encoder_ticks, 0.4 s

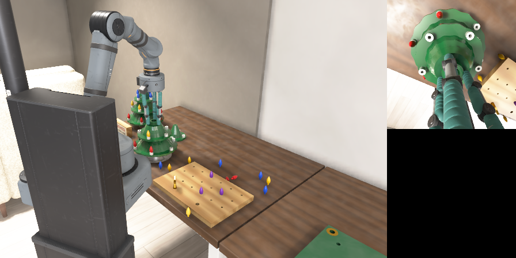R joints -53 62 14 110 -18 66 -74, 467 74 166, 0 0 -100, 73 -68 0, 36. Torso joints 734. Base. Camera -592 -503 664, 85 32 -41, 36 -93 1
1447,2754,2204,3300,1843,2798,1201,36,734,0,0,2048

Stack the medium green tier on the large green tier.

1447,2754,2204,3300,1842,2797,1202,51,734,0,0,2048
